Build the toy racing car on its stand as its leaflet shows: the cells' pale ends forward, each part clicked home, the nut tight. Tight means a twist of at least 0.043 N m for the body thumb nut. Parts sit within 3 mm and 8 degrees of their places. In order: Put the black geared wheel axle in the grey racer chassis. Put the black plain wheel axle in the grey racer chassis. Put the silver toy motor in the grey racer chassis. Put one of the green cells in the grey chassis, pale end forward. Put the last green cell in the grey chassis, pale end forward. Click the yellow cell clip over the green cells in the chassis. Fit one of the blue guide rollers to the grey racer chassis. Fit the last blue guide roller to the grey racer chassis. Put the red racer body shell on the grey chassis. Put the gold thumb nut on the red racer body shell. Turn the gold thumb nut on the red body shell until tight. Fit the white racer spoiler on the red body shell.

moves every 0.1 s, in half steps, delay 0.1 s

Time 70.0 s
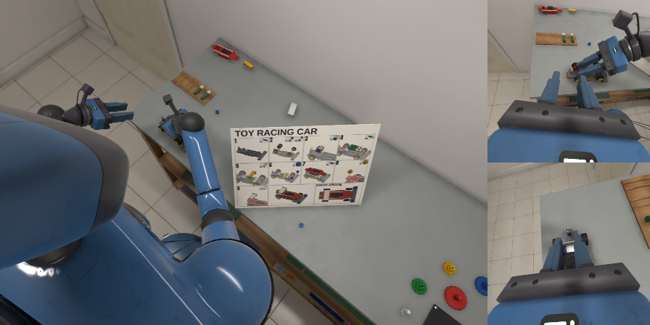C565 R426736404445568548565500576023e481714301 L402711399566557549560500420035e394727315

hold
R500502500500500500514
R500504500500500500508
hold
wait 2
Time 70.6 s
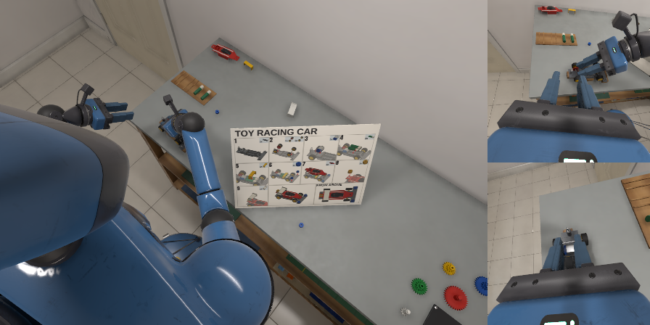C565 R426737404445568548565500576027e481713301 L402711399566557549560500420035e394727315

hold
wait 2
R499484498
R501466497
R506450498502502499500
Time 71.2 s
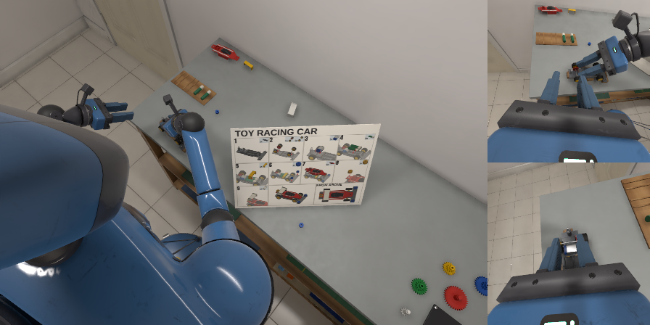C565 R426736404445568548565500576031e481713301 L402711399566557549560500420035e394727315

R514438498502508499500
R528420495502512499500
R539408492504514499500
R553406488504514499500
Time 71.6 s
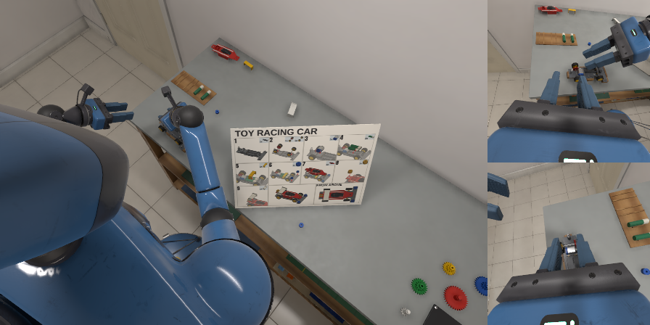C565 R429724403447568550568499573031e481713302 L402711399566557549560500420035e394727315

R563410486504516499500
R569414485504516501500
R574416483503514501500
R578420482503514501500
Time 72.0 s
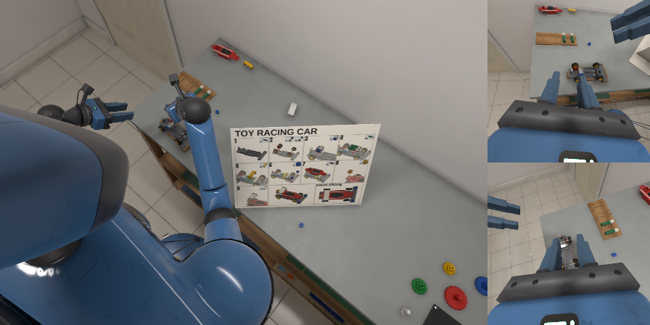C565 R441704401453566558576496565031e483712303 L402711399566557549560500420035e394727315

R582426480503514501500
R585432477503514501500
R588436474505512503500
R592440473505512503500
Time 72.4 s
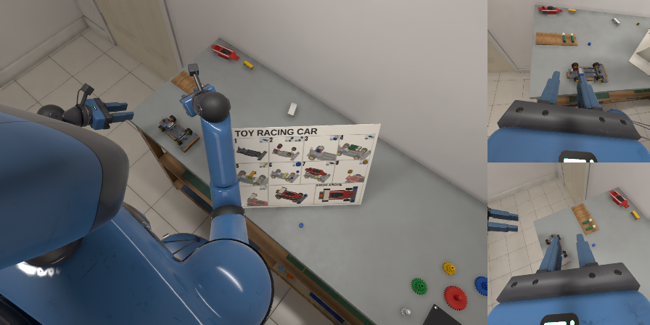C565 R460686395460564565583496555031e489710307 L402711399566557549560500420035e394727315

R595448470505514503500
R596456465507514502500
R597462463508514504500
R599468460508516504500
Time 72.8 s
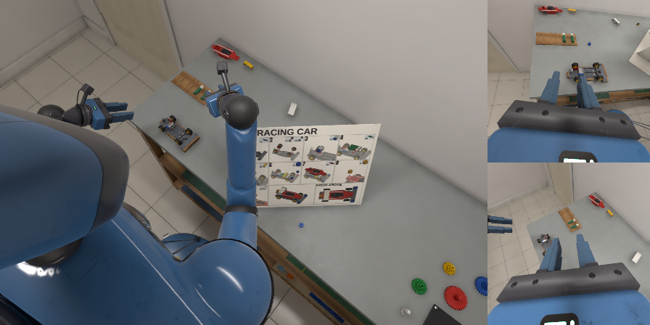C565 R481674388465560572588495546031e498710308 L402711399566557549560500420035e394727315

R602474457509518503500
R601482454509518503500
R600488452509516503500
R599494450509518503500
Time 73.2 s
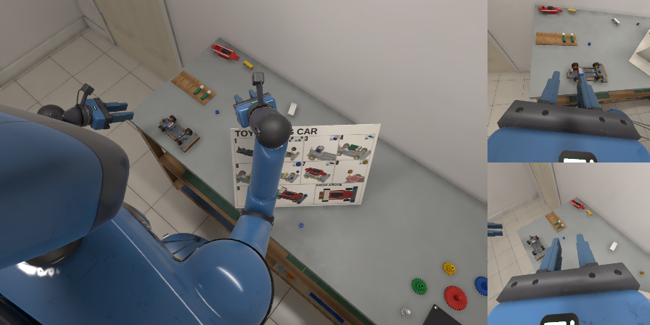C565 R502668379473554580594495534031e510711304 L402711399566557549560500420035e394727315

R599502448507520502500
R598510446503520501500
R596516445501518502500
R595522443499520504500
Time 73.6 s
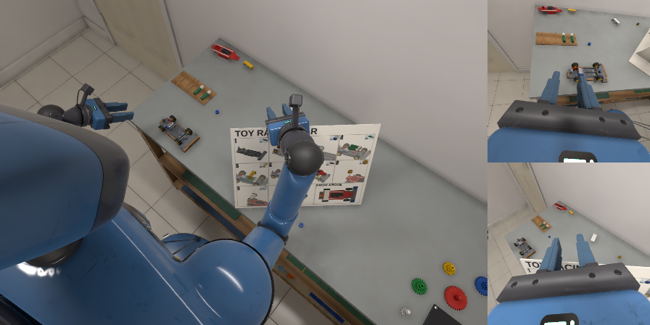C565 R521668369483549585597495522031e519715294 L402711399566557549560500420035e394727315

R593526443499522504500
R591530442499522503500
R588534439499522503500
R585538436497526503500
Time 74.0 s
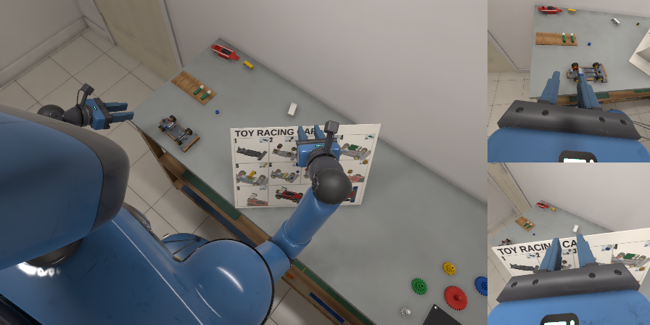C565 R545674354496549587600499505031e523719281 L402711399566557549560500420035e394727315

R581540432497528503500
R580542429498528501500
R578544427498528501500
R573546427496530501500
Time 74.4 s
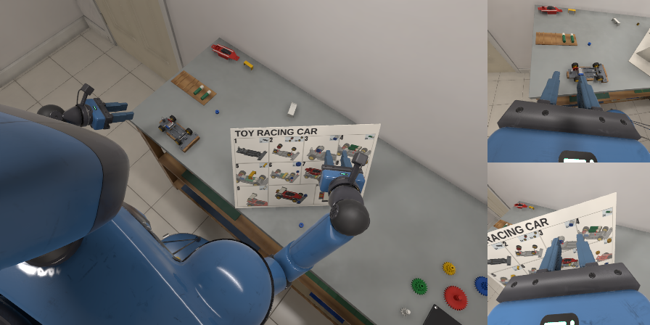C565 R561682341510550586599501488031e521723269 L402711399566557549560500420035e394727315

R570548423496530501500
R570548421496530501500
R569546419496532501500
R569546419494532502500
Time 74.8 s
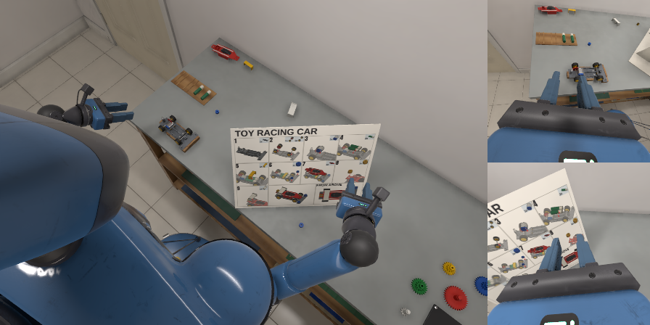C565 R579693322530552580593501464031e514725260 L402711399566557549560500420035e394727315

R569546419494530502500
R568546418494528502500
R566546418494528500500
R556538430496526501500
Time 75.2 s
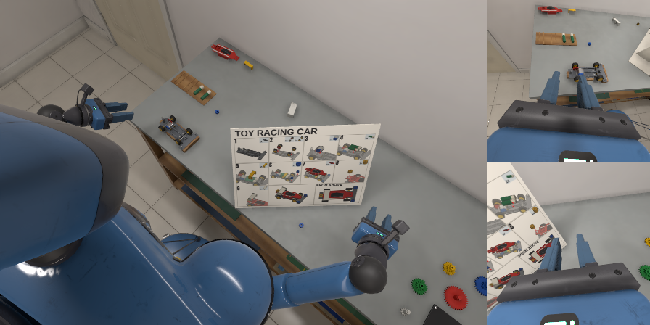C565 R593703304546555570583501445031e510726256 L402711399566557549560500420035e394727315

R542530447496520501500
R528520464496512501500
R516512478497508499500
R509506489
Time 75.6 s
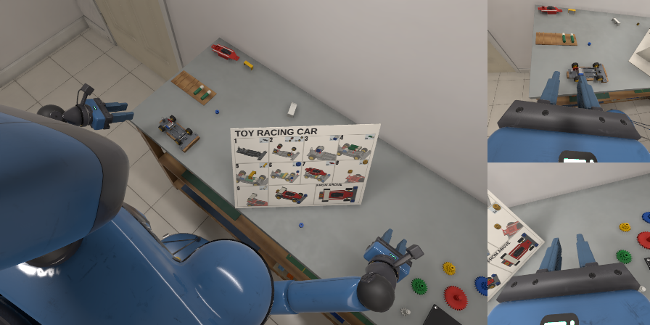C565 R603710292555557561574501433031e509727255 L402711399566557549560500420035e394727315

hold
R502498499
hold
hold
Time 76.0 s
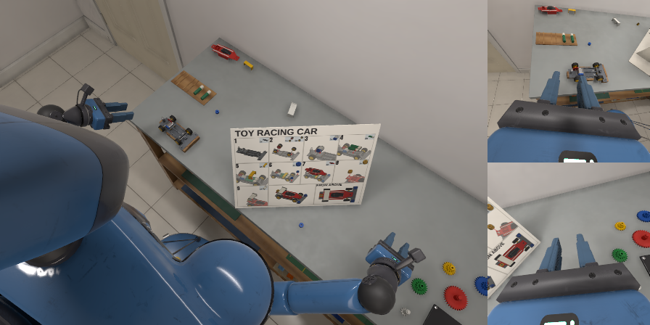C565 R604711290556557560573500432031e508727254 L402711399566557549560500420035e394727315

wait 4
B500503499
B501510497
B503519494
B505529491
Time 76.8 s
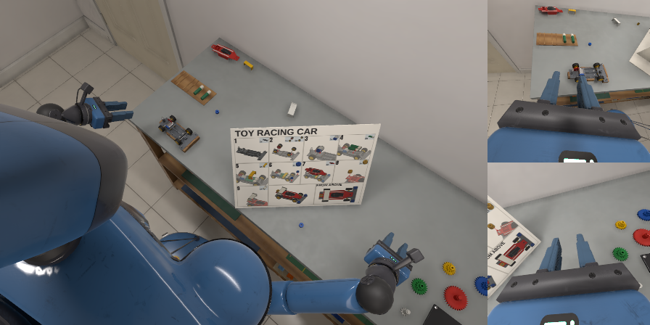C565 R603711290556557560573500431031e507727255 L402711399566557549559501420035e393727316

B506539488
B507547485
B508553482
B509558481
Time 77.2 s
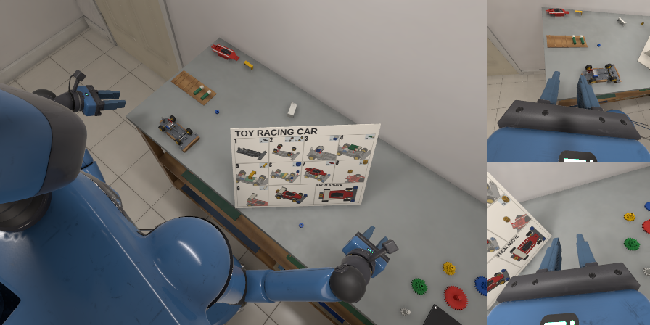C565 R589711295559557557570500428031e494727263 L392711413568557546556501417035e382727328

B509562480
B510564479
B510564479
B510563479
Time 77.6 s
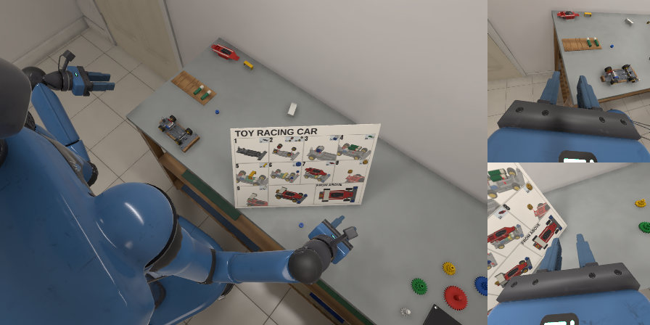C565 R568711303562557554565500424031e472727276 L379711432571557542551501414035e365727347

B509560480
L502498499 B508555482
B507549484
B507542486
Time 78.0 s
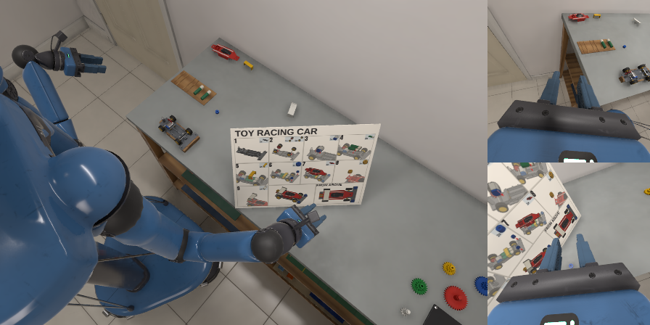C565 R550710311566557550561499421031e452727290 L368711451573557538546500411035e349727368

B505534489
B503525492
B502515495
hold
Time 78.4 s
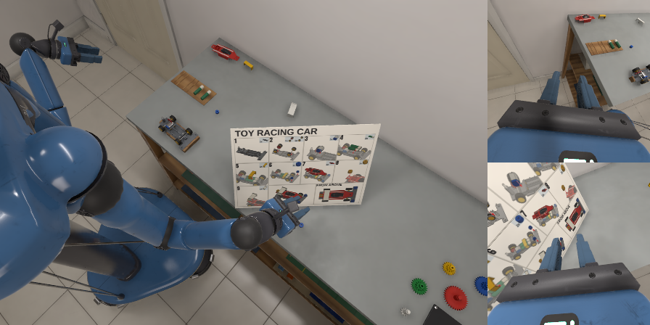C565 R541710316567557548558499419031e440727299 L364711461574557535543500410035e340727380

hold
B500500500
hold
hold
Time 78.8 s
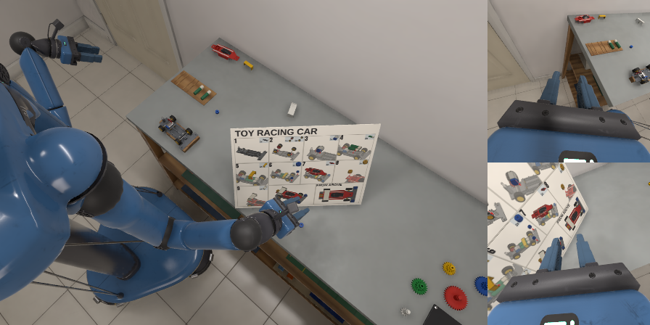C565 R541711315567557548558500419031e439727300 L364711462574557535543501410035e339727382

hold
hold
hold
hold
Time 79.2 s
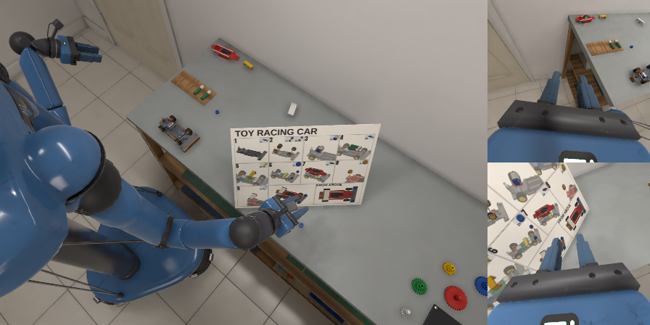C565 R540711316567557548558500419031e439727300 L363711462574557535543500410035e339727382

hold
L515502506503500496493
L533502509504500491500
L553504514508500486500
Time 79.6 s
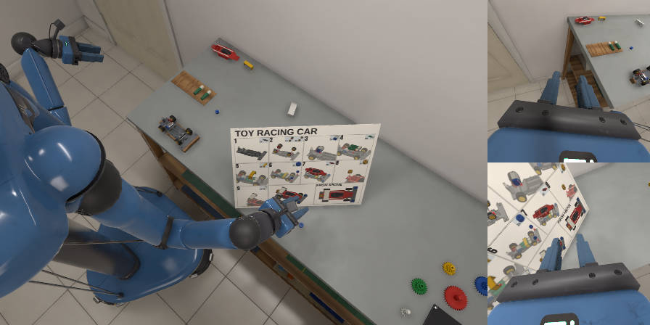C565 R540711316567557548558500419031e439727300 L366711463575555536543501410035e340727381

L571504518513500482500
L589506520514498476500
L597508519517498472500
L596510516518498471500
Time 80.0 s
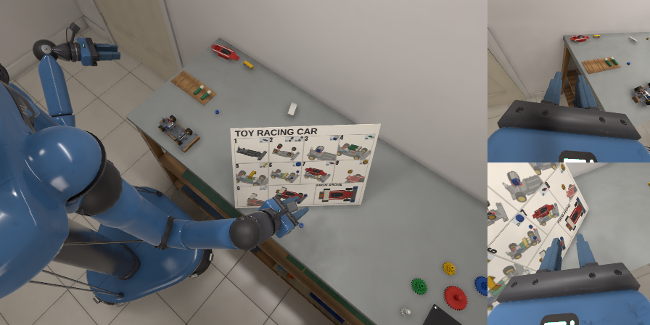C565 R540711316567557548558500419031e439727300 L383712467582540540543502410028e342728375

L588510511519496469500
L580508499519492469500
L570506486519490469500
L560502472519488469500
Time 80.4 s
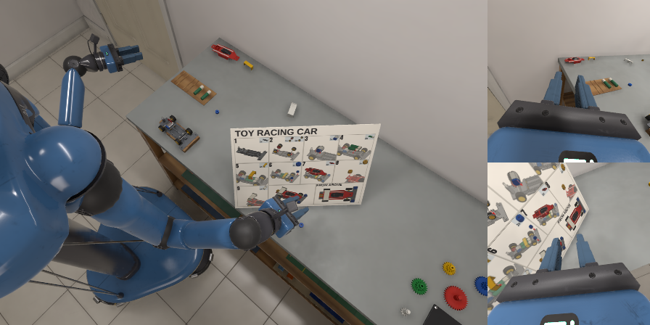C565 R540711316567557548558500419031e439727300 L402714468587515547547505412028e342727365

L548500459517482472500
L541504450512476477500
L536506446510472481500
L536512446506470490500
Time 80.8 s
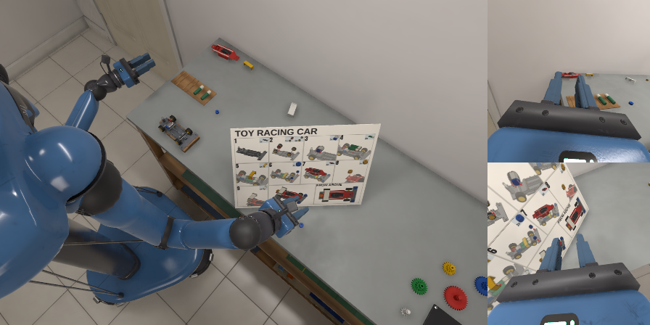C565 R540711316567557548558500419031e439727300 L412715459580492560560504420028e335725352

L537512452503470496500
L535508464500474500500
L532510475496480505500
L531512481492484507500
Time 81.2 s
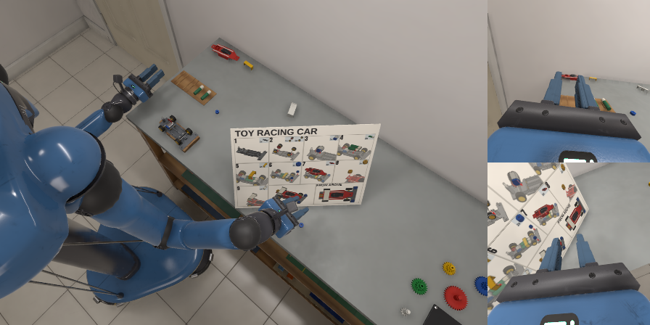C565 R540711316567557548558500419031e439727300 L420717449565490575576504435028e322723352

L531512483490486508500
L542518486483488511500
L555526492475490516500
L560530497469496519500
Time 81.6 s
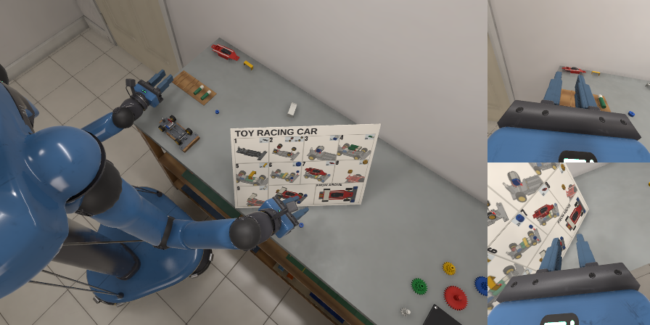C565 R540711316567557548558500419031e439727300 L427720446558500581581504442028e323725360

L559530499469500519500
L554528502469504519500
L548526501469506519500
L544526501470506521500
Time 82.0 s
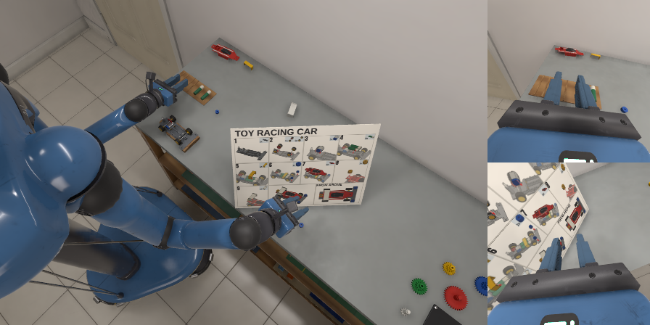C565 R540711316567557548558500419031e439727300 L441728446555529578581502441028e336727368

L540526498472506520500
L533522498475508516500
L525516500482508512500
L514510501488504507500
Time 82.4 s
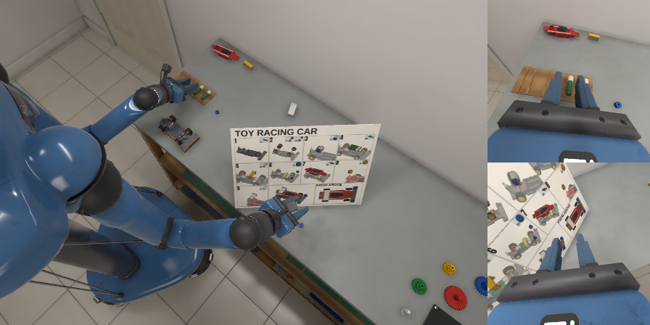C565 R540711316567557548558500419031e439727300 L450733446554551567578501437028e348727373

L507506501491502505500
L504502500
hold
hold
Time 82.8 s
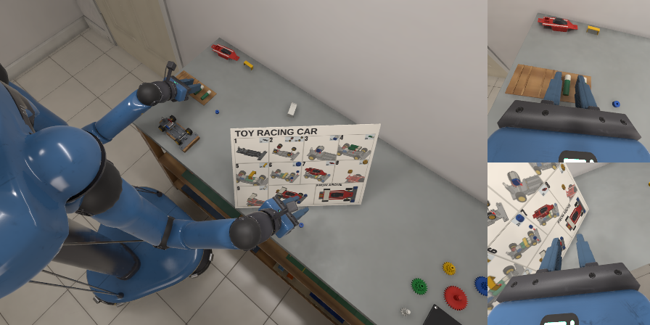C565 R540711316567557548558500419031e439727300 L451734446553556564577500436028e352727376

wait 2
L503508505
L509514511
L511516512
L510516510
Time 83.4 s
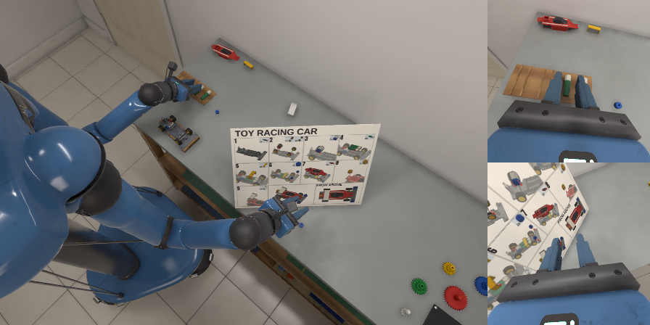C565 R540711316567557548558500419031e439727300 L452736447553556564577501436028e353727376

L506516506
L501516502
L498512501
L498508501
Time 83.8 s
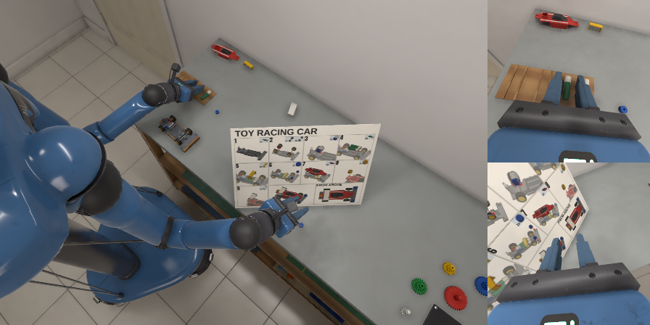C565 R540711316567557548558500419031e439727300 L454739448553556564577500436028e353727376

L500506500
hold
hold
L499500498
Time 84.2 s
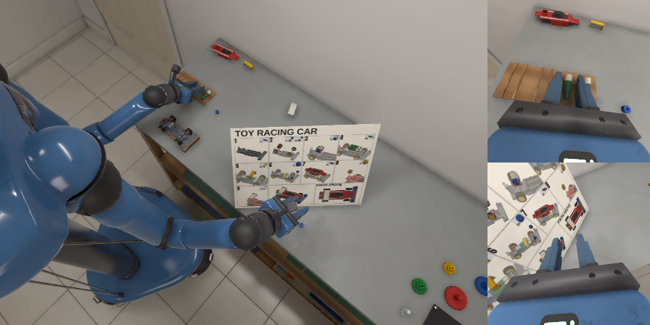C565 R540711316567557548558500419031e439727300 L454741448553556564577500436028e353727376

hold
L500500500
hold
hold
L500498500500500500472
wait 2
